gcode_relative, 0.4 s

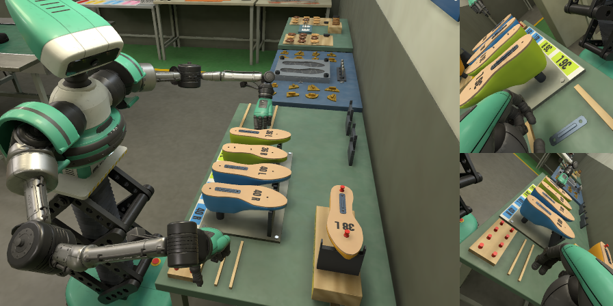R 525 -353 176, 2 1 -100, 4 100 1, 58, tips 15 10 124, 24 83 125, 6 83 125, -10 40 66, -21 39 60. L 512 459 53, 0 0 -100, 2 100 0, 12, tips 17 -28 107, 17 -66 108, 7 -44 74, -10 -40 66, -21 -39 59. Base. Camera 706 -804 802, -21 80 -56, 97 23 -3

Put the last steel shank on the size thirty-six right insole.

T2 G91 G1 X-20.6 Y1.3 Z-35.0 A0.0 B0.1 C1.3 S12.1
